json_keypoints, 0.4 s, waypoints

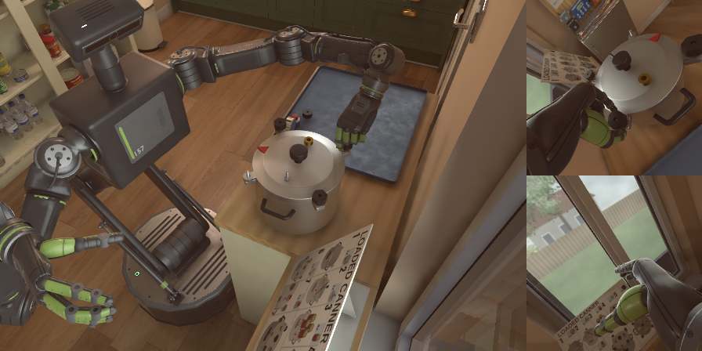R 477 -342 412, 69 68 -25, 72 -66 20, 96, tips 15 -12 123, 21 106 124, 4 106 125, -13 107 122, -28 104 102. L 549 274 195, 0 0 -100, 6 100 0, 20, tips 16 -22 124, 15 -69 126, 7 -45 62, -10 -43 56, -22 -42 51. Base. Camera 815 -396 898, -41 50 -77, 80 60 -4
{"right": {"points": [393.7, -423.2, 441.1, 434.9, -303.3, 399.9, 518.6, -380.2, 423.2], "thumb": [15.0, -12.0, 123.1], "index": [21.1, 105.7, 124.2], "middle": [4.0, 106.4, 125.3], "ring": [-12.5, 106.7, 121.6], "little": [-28.2, 104.4, 102.2]}, "left": {"points": [548.9, 274.0, 314.9, 550.0, 294.4, 195.0, 547.6, 254.4, 194.9], "thumb": [15.8, -22.0, 124.5], "index": [15.4, -69.1, 125.5], "middle": [6.7, -44.9, 62.5], "ring": [-10.0, -42.7, 56.2], "little": [-21.8, -41.8, 51.3]}, "base": [0.0, 0.0, 0.000]}

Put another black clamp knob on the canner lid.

{"right": {"points": [393.4, -421.8, 441.7, 434.5, -301.9, 400.5, 518.2, -378.7, 423.8], "index": [21.1, 105.6, 124.3], "middle": [3.9, 106.3, 125.3], "ring": [-12.6, 106.7, 121.6]}, "left": {"points": [549.8, 274.2, 314.1, 535.1, 294.4, 194.3, 564.2, 256.2, 193.9], "thumb": [15.0, -17.8, 124.4], "index": [15.4, -76.9, 125.6], "middle": [6.7, -43.9, 68.5], "ring": [-10.0, -40.7, 62.2], "little": [-21.8, -40.8, 54.3]}, "base": [0.0, -0.1, 0.000]}
